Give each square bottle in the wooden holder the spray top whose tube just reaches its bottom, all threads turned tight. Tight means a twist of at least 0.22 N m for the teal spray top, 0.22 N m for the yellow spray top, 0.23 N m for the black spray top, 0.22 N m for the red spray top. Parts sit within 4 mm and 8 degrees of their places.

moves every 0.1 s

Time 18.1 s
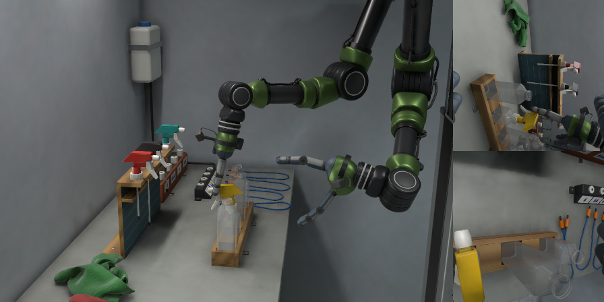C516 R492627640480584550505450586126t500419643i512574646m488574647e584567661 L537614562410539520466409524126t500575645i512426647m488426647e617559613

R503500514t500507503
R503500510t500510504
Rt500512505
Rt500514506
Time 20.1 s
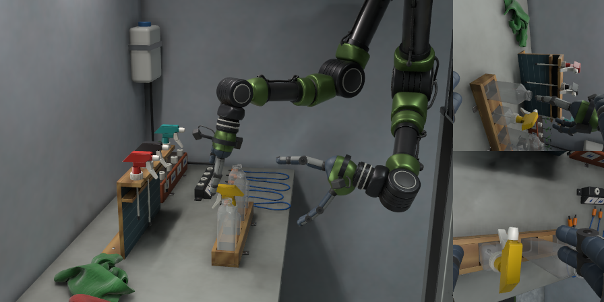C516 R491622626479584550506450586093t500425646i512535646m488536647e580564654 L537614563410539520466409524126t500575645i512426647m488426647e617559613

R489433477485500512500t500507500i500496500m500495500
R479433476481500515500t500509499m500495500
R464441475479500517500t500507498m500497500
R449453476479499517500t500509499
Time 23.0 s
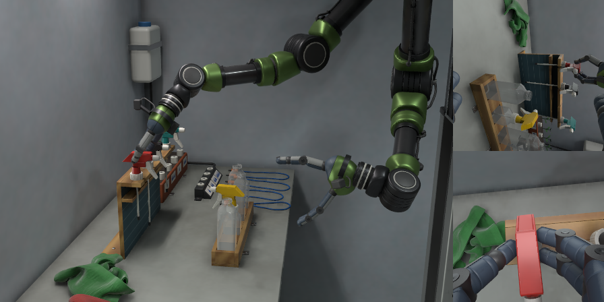C516 R441607608445583508515500599016t500482646i512516647m488516647e554546651 L537614562410539520466409524126t500575645i512426647m488426647e617559614

R502499500t500517492i500488495m500488495
R509496499501500500500t500522489i500483493m500483493
R518492497502501500500t500520490i500483493
R532490496503501500500m500483493
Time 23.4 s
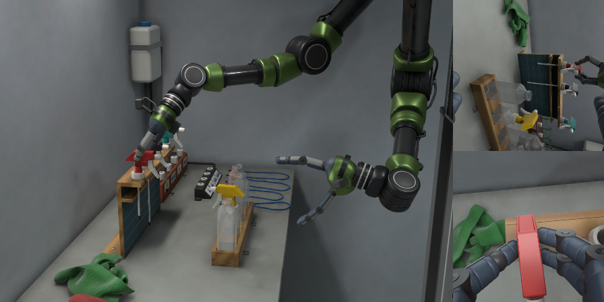C516 R442607608445583509515500599013t500485644i512515646m488516646e556548651 L537614563410539520466409524126t500575645i512426647m488426647e617559614

R545489497504501500500
R558488506503497499500t500519491i500482493
R566486519502493499500
R563486538501491500500
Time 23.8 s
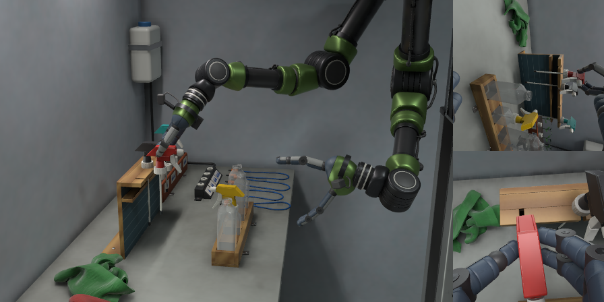C516 R459603609446583510512496599013t500485644i512515646m488516646e571560655 L537614562410539520466409524126t500575645i512426647m488426647e617559614

R554486555501490500500
R544487568501490500500
R537488575500490500500
R533489577500491500500
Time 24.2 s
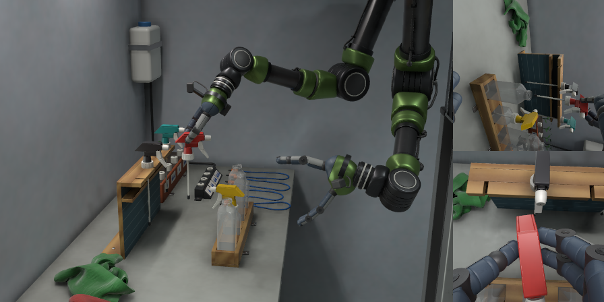C516 R475599629445583505501495600013t500485644i512515646m488516646e588569666 L537614563410539520466409524126t500575645i512426647m488426647e617559613

R531489578500491500500
R530488578500491500500
R531488577501491500500
R536490573501491500500
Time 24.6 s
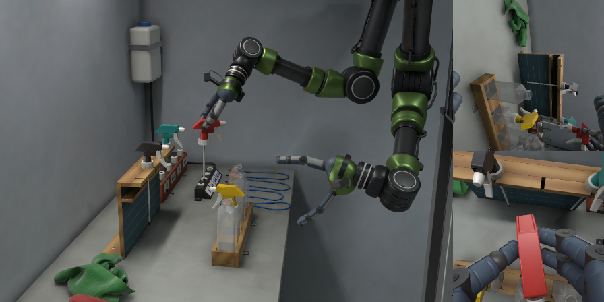C516 R484596651444583499492496600013t500485644i512515646m488516646e598572674 L537614563410539520466409524126t500575645i512426647m488426647e617559613

R543492565501491499500
R552494550500491499500
R557496534500491500500
R552498520500492500500
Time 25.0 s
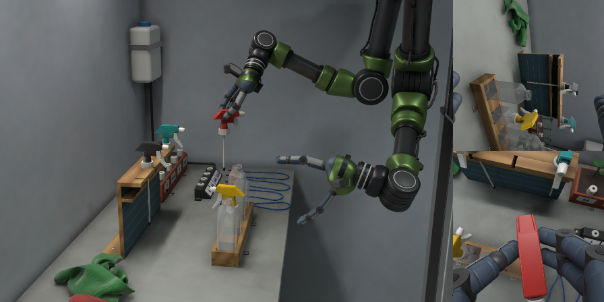C516 R498593671445583494482495598013t500485644i512515646m488516646e608574677 L537614563410539520466409524126t500575645i512426647m488426647e617559613

R542500510500494500500
R527500504
hold
hold
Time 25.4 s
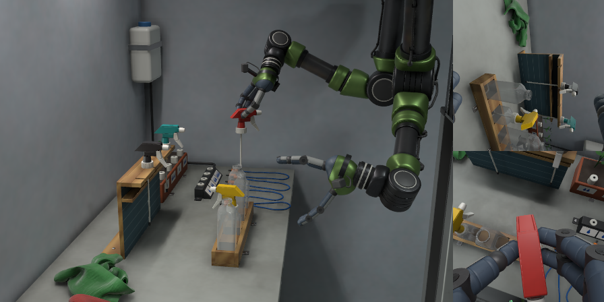C516 R511593674445583490476495597013t500485644i512515646m488516646e616574675 L537614563410539520466409524126t500575645i512426647m488426647e617559613

hold
hold
hold
R501505499501502499500
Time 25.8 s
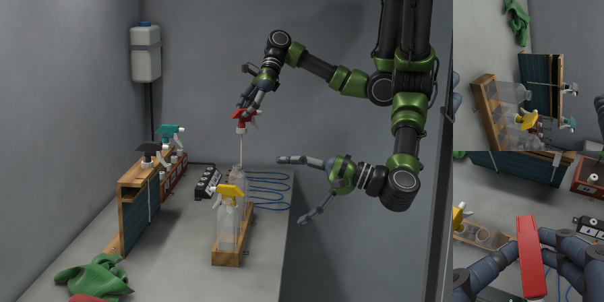C516 R511593674445583490476495597013t500485644i512515646m488516646e616574675 L537614563410539520466409524126t500575645i512426647m488426647e617559613

R501512499501503499500t500518492i500482492m500482492
R501522499
R501531499500498500500
R501542500500494500500
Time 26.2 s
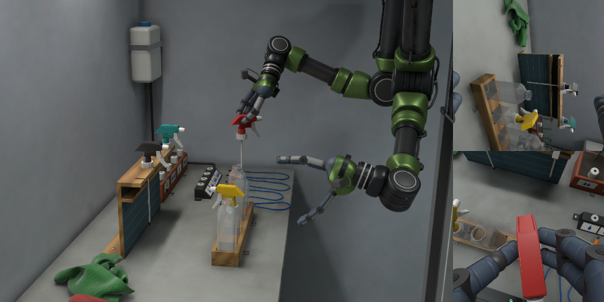C516 R511598674446584492478495597013t500485644i512515646m488515646e618574675 L537614563410539520466409524126t500575645i512426647m488426647e617559613

R501550500500490500500
R501555501500488500500
R501553501500487500500
R501544501500489500500
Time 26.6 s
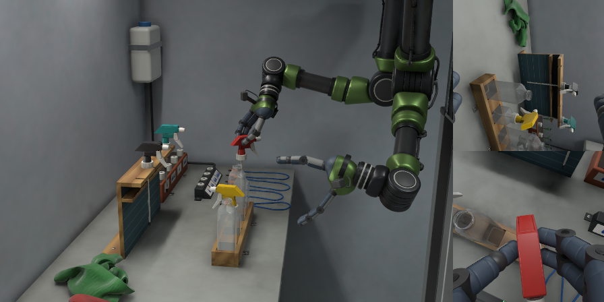C516 R511614674447584486468495594013t500485644i512515646m488515646e617574675 L537614563410539520466409524126t500575645i512426647m488426647e617559613

R501532500500492500500
R501519500500495500500
hold
hold
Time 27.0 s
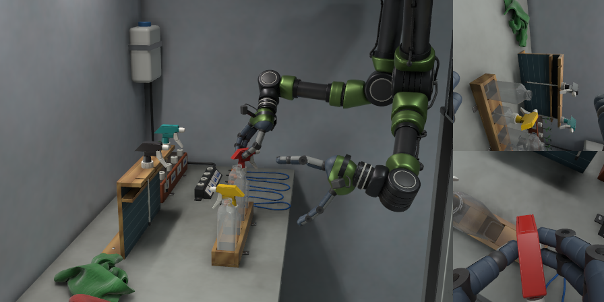C516 R511625675449584481459495591013t500485644i512515646m488515646e615574675 L537614563410539520466409524126t500575645i512426647m488426647e617559613

R501500499
hold
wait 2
R501499499500501500500
R502500499500505500500
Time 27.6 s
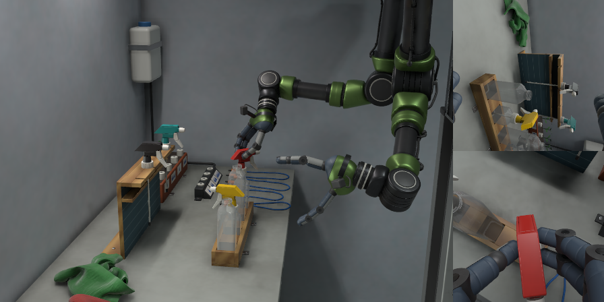C516 R511625675449584481459495591013t500485644i512515646m488515646e615574675 L537614563410539520466409524126t500575645i512426647m488426647e617559613

R502501498499511501500
R502502497499517501500
R502502497500521501500
R502501497500523500500
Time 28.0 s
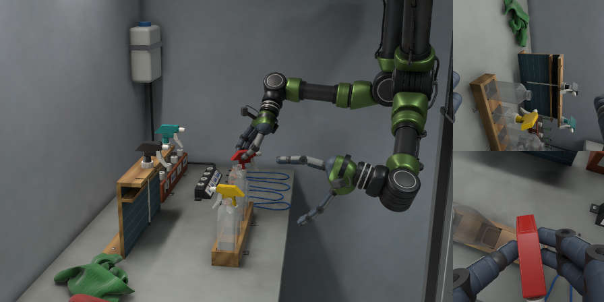C516 R511626674446584489474496596013t500485644i512515646m488515646e620574674 L537614563410539520466409524126t500575645i512426647m488426647e617559613

R502501497500523500500
R501500497500524501500
R501501497500524501500
R500501497500524501500
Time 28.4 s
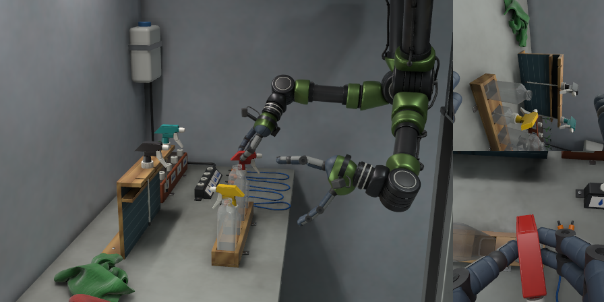C516 R512627674445584506504495600013t500485644i512515646m488515646e627574673 L537614563410539520466409524126t500575645i512426647m488426647e617559613

R500501497500524501500
R500502497500523501500
R501503497500521500500
R500503497500519500500
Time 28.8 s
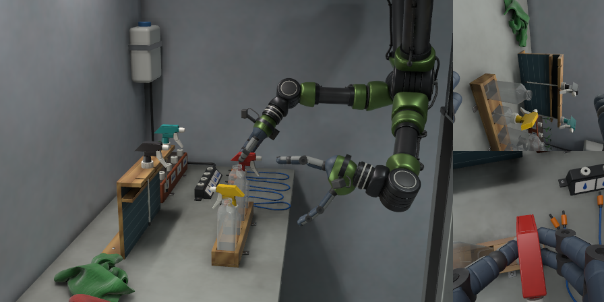C516 R511627673449584520529495596013t500485644i512515646m488515646e631573674 L537614563410539520466409524126t500575645i512426647m488426647e617559613

R500504497500516501500
R500505498500514501500
R501505498500512501500
R501504499500508500500
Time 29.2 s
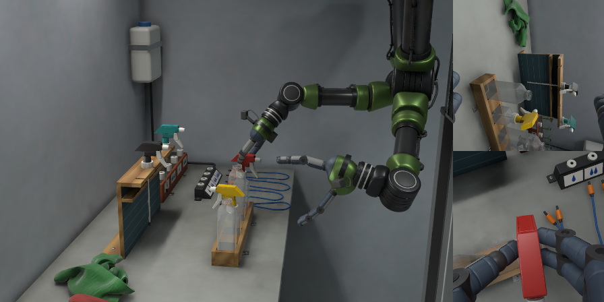C516 R511628673452583528544496590013t500485644i512515646m488515646e632573675 L537614563410539520466409524126t500575645i512426647m488426647e617559613

R501499500500498500500
hold
hold
hold
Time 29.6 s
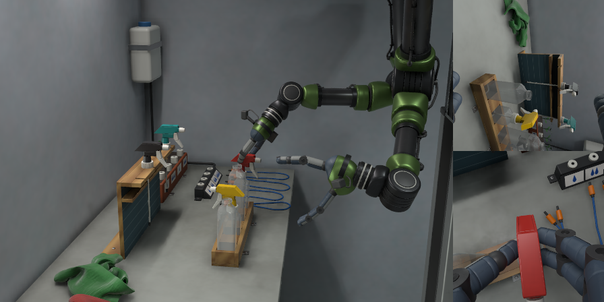C516 R511628673451583526541496591013t500485644i512515646m488515646e632573675 L537614563410539520466409524126t500575645i512426647m488426647e617559613

R501500500500499500500
hold
Rt500513495i500486494m500486495
R501500499500501500500t500505498i500495498m500495498
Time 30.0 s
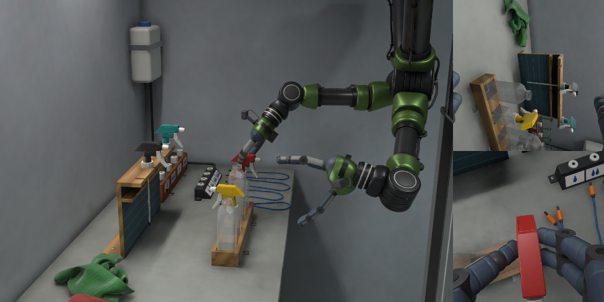C516 R511628673451583526541496591014t500485645i512515646m488515646e632573675 L537614563410539520466409524126t500575645i512426647m488426647e617559613

R501500499500502500500t500499500i500501500m500501500
R501500499500503500500t500498500i500502500m500502500
R500500499500503500500t500497500i500503500m500503500
R500500500500503500500t500496500i500504500m500504500
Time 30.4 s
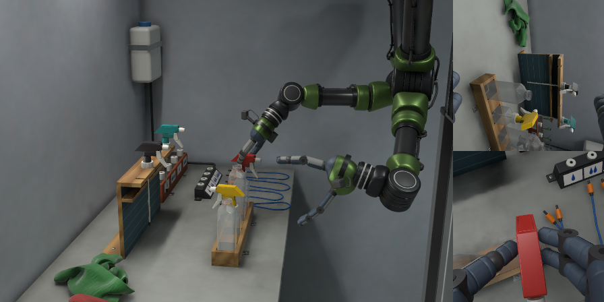C516 R511628673452583527543496590019t500482645i512517646m488518646e632573675 L537614563410539520466409524126t500575645i512426647m488426647e617559613

R500498500500502499500t500488500i500512500m500512500
R500491499501502496500t500480500i500520500m500519500
R501482500501503493500t500475500i500525500m500525500
R507472507502506487500t500473500i500527500m500527500
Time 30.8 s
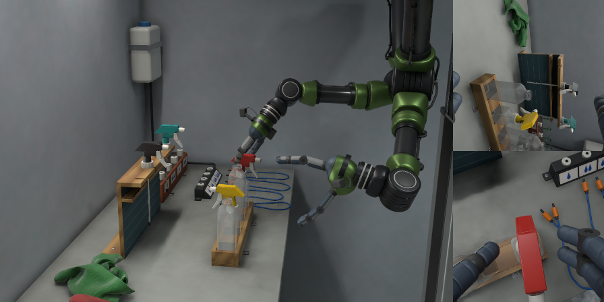C516 R511626673455585529546494589056t500463645i512536647m488536647e630573675 L537614563410539520466409524126t500575645i512426647m488426647e617559613

R515467517503508482500t500474501i500527500m500525500
R526470529504510478500t500473500i500523500m500527500
R535476538504511476500t500481500i500517500m500521499
R540483542504511476500i500510500
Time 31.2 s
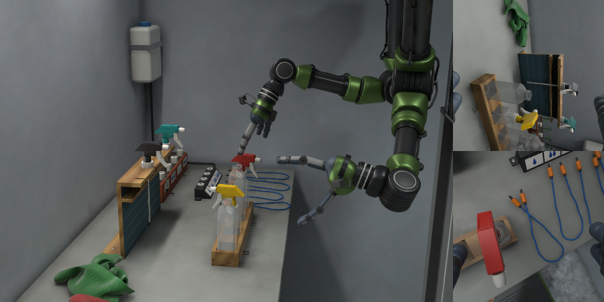C516 R520616682481591536552478583125t500428646i512569647m488572647e626574675 L537614563410539520466409524126t500575645i512426647m488426647e617559613

R540490541504510477500t500495500i500507500m500504500
R532505529503508482500
R521519512
R512522488
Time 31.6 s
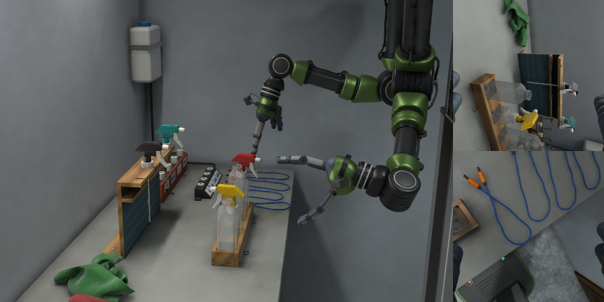C516 R530618691501592539553466578126t500425646i512574647m488574647e623574674 L537614563410539520466409524126t500575645i512426647m488426647e617559613

R505515468
R492507459500500499500
R478502459
R464501470
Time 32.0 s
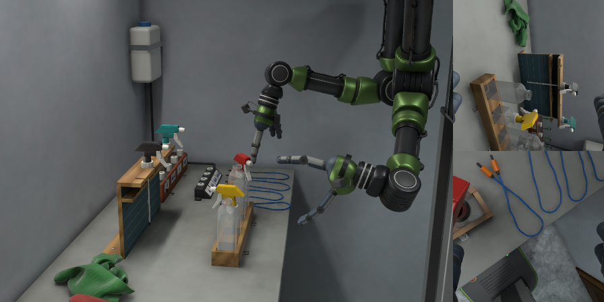C516 R527621679503592540553465577126t500425646i512574647m488574647e622574675 L537614563410539520466409524126t500575645i512426647m488426647e617559613

R455501483t500499499
R453500502
R456500518
R467499534
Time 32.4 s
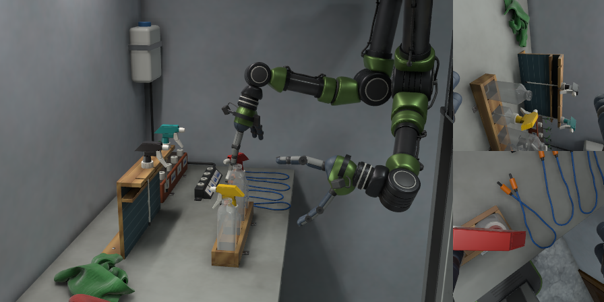C516 R512622680503592539553465578126t500425645i512574647m488574647e607574674 L537614563410539520466409524126t500575645i512426647m488426647e617559613

R481499543
R499499548
R515499546
R532500537
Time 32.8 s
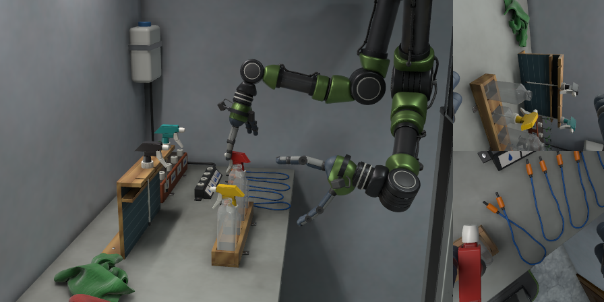C516 R511622695503592539553466578126t500423645i512574647m488574647e604573676 L537614563410539520466409524126t500575645i512426647m488426647e617559613

R543499525t500502501
R549500507
R548499491
R541500474
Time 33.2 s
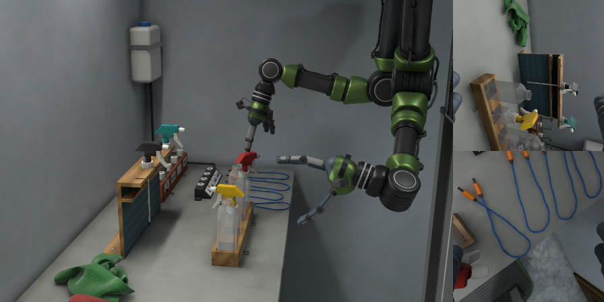C516 R526622697502592539553466578126t500425645i512574647m488574647e617574675 L537614563410539520466409524126t500575645i512426647m488426647e617559613

R530500461
R514500453
R498500451
R480500457
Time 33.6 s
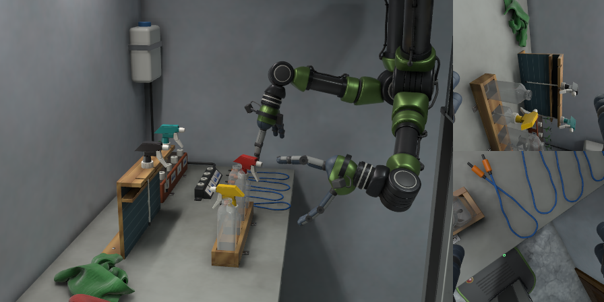C516 R531622685502592539553465577126t500426646i512574647m488574647e624574675 L537614563410539520466409524126t500575645i512426647m488426647e617559613

R466500466
R456500481t500498499
R452500497
R457500512
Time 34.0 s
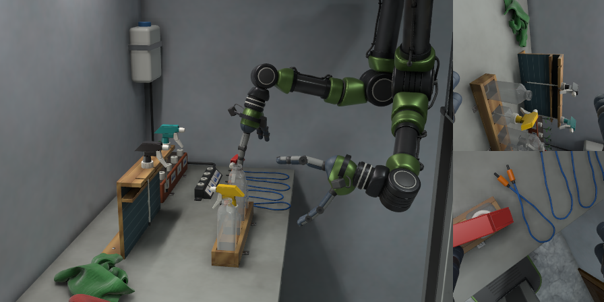C516 R516622677503592539553465578126t500425646i512574647m488574647e612574674 L537614563410539520466409524126t500575645i512426647m488426647e617559613

R465499523
R477499528
R487499529
R496499526
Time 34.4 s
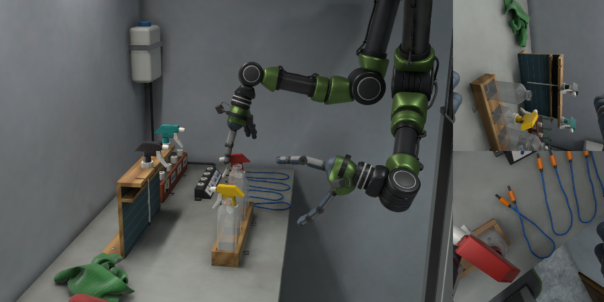C516 R508622686503592539553466578126t500423645i512574647m488574647e602573675 L537614563410539520466409524126t500575645i512426647m488426647e617559613

R501499522
R503499517
R504499513t500506503
R503499509t500508504
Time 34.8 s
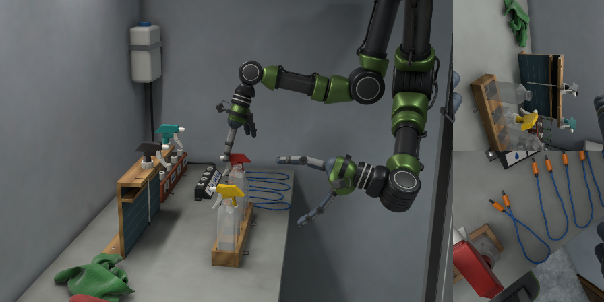C516 R509622690502592539552466578126t500418642i512574647m488574647e602573676 L537614562410539520466409524126t500575645i512426647m488426647e617559613

Rt500510505
Rt500513506
Rt500514507
Rt500516507
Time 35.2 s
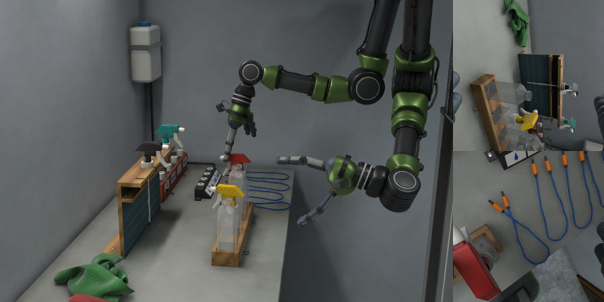C516 R509622691502592538552466579126t500419643i512574647m488574647e602573676 L537614562410539520466409524126t500575645i512426647m488426647e617559613

Rt500516507
Rt500517506
Rt500514505i500499500m500499500
R499502497t500506502i500490499m500490499
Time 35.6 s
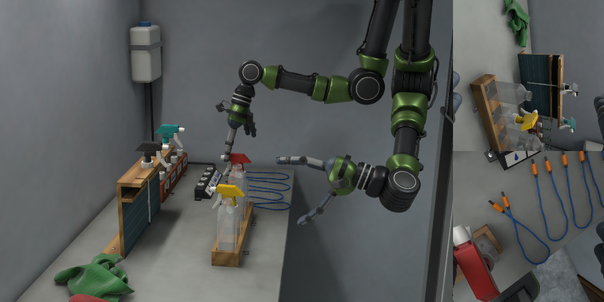C516 R509622691502592538552466578126t500422644i512572647m488572647e602573676 L537614562410539520466409524126t500575645i512426647m488426647e617559613

R495504487t500503501i500489499m500489499
R492505480i500490499m500490499
R492505478i500489500m500489500
R492504478i500488500m500487500
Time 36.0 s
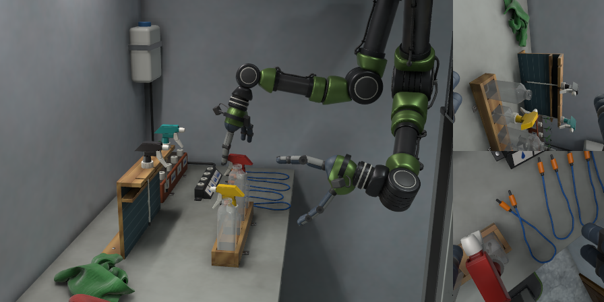C516 R506624686503592539553466578115t500425645i512557647m488557647e600573675 L537614563410539520466409524126t500575645i512426647m488426647e617559614

R493502479i500488500m500487500
R494498480i500489500m500488500
R496493480i500488500m500488500
R494480482i500488500m500488500
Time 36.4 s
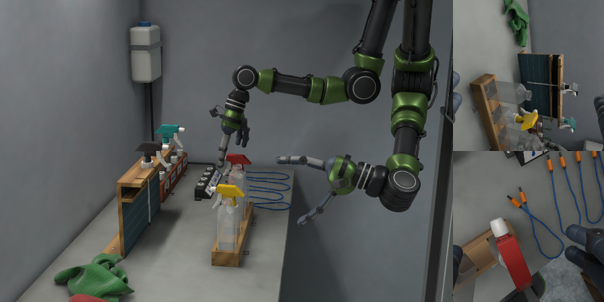C516 R504623679503592539553465578100t500425645i512542647m488542646e598572674 L537614563410539520466409524126t500575645i512426647m488426647e617559613

R491467483499499502500i500488500m500488500
R479456490497493506500t500504501i500499500m500499500
R465451496494486512500t500512503i500496499m500496499
R452449503491479517500t500505500i500495500m500496500
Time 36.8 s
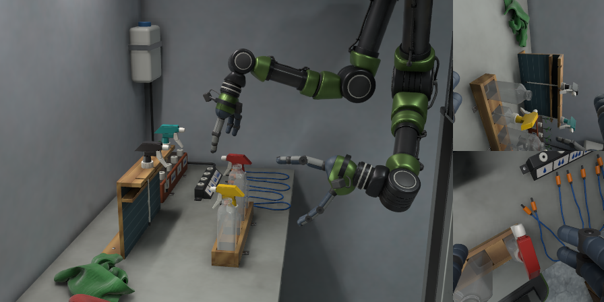C516 R496610675492593535548473584086t500432647i512535646m488535646e594571674 L537614563410539520466409524126t500575645i512426647m488426647e617559613

R444449508490475520500t500509499i500495500
R440453511489474522500t500508498
R438459512489474522500t500510499
R440475512491478519500t500511500
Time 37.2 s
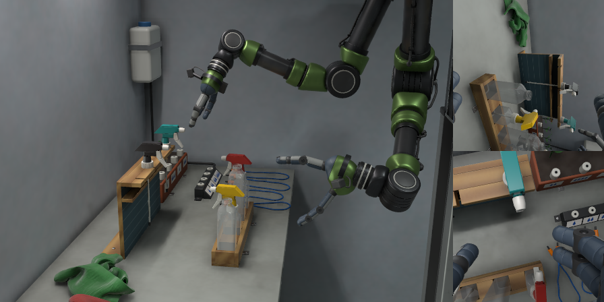C516 R475595678462591517525493596072t500442645i512532647m488531646e585568677 L537614563410539520466409524126t500575645i512426647m488426647e617559613

R443493510493484514500t500512500
R452508508496490509500t500512500
R463515505t500511500
R477513503499497503500t500512500
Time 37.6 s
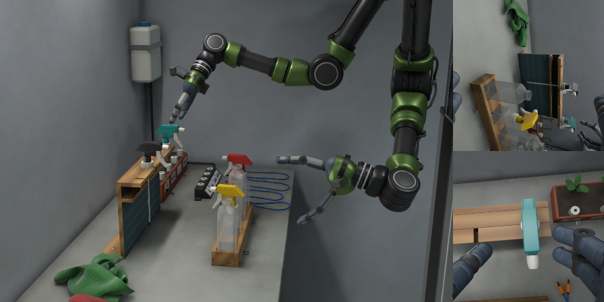C516 R459597681452587508514499599057t500457646i512531647m488531646e574563681 L537614563410539520466409524126t500575645i512426647m488426647e617559613

Rt500512500
Rt500505499i500495499m500495499
R501500500t500501500i500499500m500500501
Rt500503500i500498500m500499500
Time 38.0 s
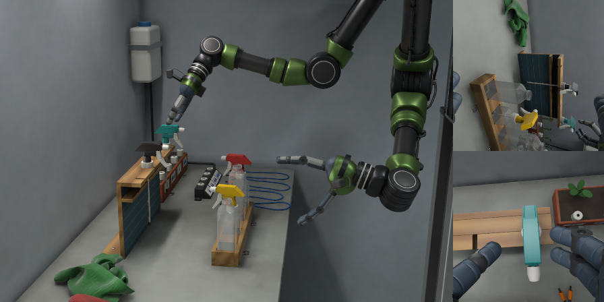C516 R457599681451587507513500599048t500464645i512529646m488529646e572562682 L537614563410539520466409524126t500575645i512426647m488426647e617559614

Rt500511498i500495499m500495499
Rt500501500i500501500m500501500
Rt500499500i500503500
Rt500497501i500504501
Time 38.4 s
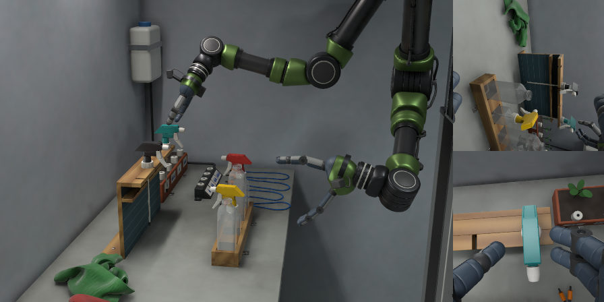C516 R457599681451587507513500599045t500468645i512530646m488530647e572562682 L537614563410539520466409524126t500575645i512426647m488426647e617559614

Rm500502500
hold
hold
hold
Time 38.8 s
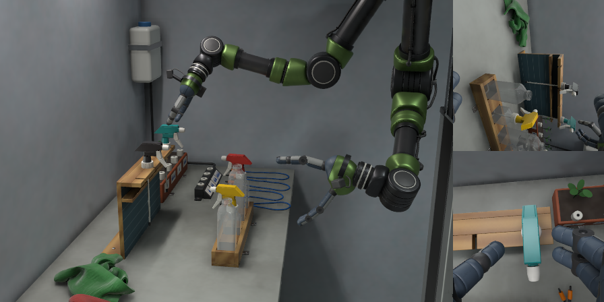C516 R457599681451587507513500599046t500468645i512531647m488531647e572562682 L537614563410539520466409524126t500575645i512426647m488426647e617559614

hold
hold
R498504500t500502500i500497500m500498500
R495509500500501500500t500505500i500495500m500495500
